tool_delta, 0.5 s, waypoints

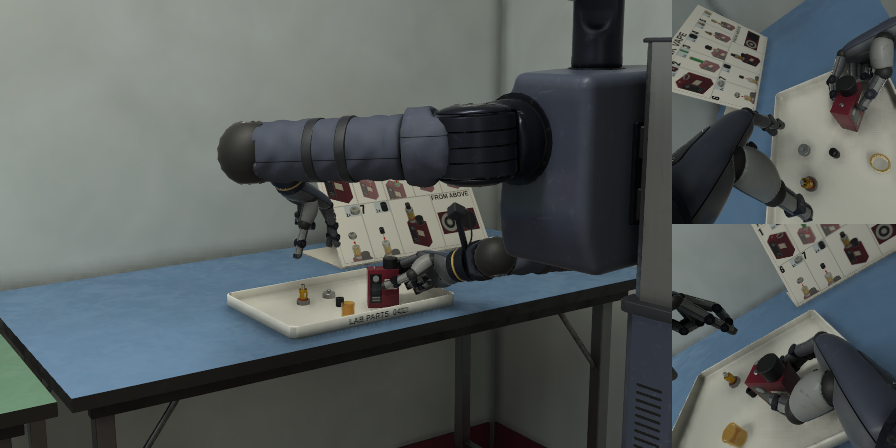R 89 481 1745, -91 42 -2, -2 0 100, 23, tips 16 27 124, 24 65 126, 7 66 125, -10 43 56, -22 42 51. L -44 415 1763, -1 100 0, -56 -1 -83, 96, tips 15 12 123, 23 -105 125, 6 -103 125, -10 -40 66, -22 -39 60. Base. Camera 532, 0 21 98, 100 2 0

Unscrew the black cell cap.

R500500500500500500485t503531488i498482494m499486494r500499500l501499501 L512495496500500513477t500483502i501514501m500511500l500500500
